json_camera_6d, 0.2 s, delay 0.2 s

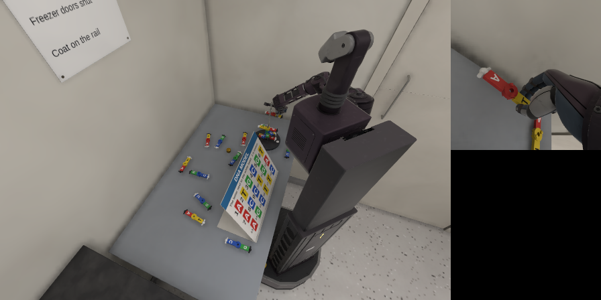R 352 -232 1393, 4 65 76, 50 -68 55, 14, tips 13 27 104, 20 53 105, 6 54 105, -8 34 51, -18 33 45. Base. Camera 1752, -5 -65 -76
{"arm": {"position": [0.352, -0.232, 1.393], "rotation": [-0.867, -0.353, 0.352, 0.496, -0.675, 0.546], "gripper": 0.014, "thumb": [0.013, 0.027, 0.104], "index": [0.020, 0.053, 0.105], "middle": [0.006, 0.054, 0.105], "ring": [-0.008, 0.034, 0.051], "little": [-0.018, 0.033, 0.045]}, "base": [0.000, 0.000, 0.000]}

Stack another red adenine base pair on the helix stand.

{"arm": {"position": [0.346, -0.296, 1.309], "rotation": [-0.941, -0.229, 0.250, 0.336, -0.723, 0.603], "gripper": 0.000, "thumb": [0.015, 0.046, 0.097], "index": [0.019, 0.045, 0.102], "middle": [0.005, 0.043, 0.101], "ring": [-0.008, 0.034, 0.048], "little": [-0.018, 0.034, 0.044]}, "base": [0.000, 0.000, 0.000]}
